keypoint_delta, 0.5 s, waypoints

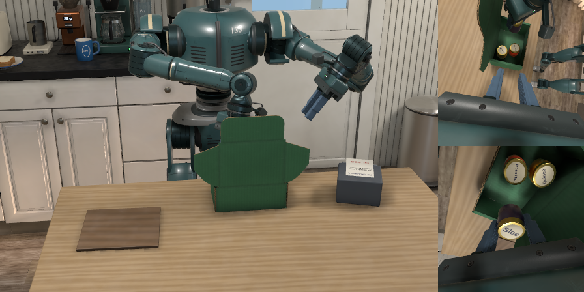R 27 668 1411, -17 96 -20, 78 1 -63, 47. L 237 546 1441, -57 82 -6, -12 0 99, 28. Base. Camera 1655, 0 41 91, 100 1 0

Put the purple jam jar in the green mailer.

R508522500509500493493499506 L499500500 B500500500
